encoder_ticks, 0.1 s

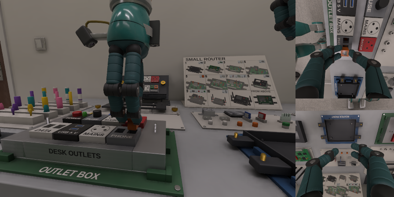R joints 127 85 -65 117 118 -104 -24, 414 -231 216, 0 0 -100, 0 100 0, 30, tips 0 -24 146, 12 23 147, -12 23 147. L joints 151 54 -107 125 -66 64 87, 372 56 81, -1 1 -100, 100 -5 -1, 15, tips 0 17 145, 12 -14 146, -12 -15 146. Torso joints 358. Base. Camera 184 10 133, 98 11 -16, 11 -99 0
3496,3018,1313,3381,3387,861,1775,30,0,-24,146,12,23,147,-12,23,147,3761,2664,832,3473,1296,2777,3043,15,0,17,145,12,-14,146,-12,-15,146,358,0,0,2048

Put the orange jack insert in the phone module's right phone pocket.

3496,3018,1313,3381,3387,861,1775,31,0,-24,146,12,23,147,-12,23,147,3751,2657,825,3470,1284,2774,3039,0,0,8,142,12,-6,144,-12,-10,144,358,0,0,2048
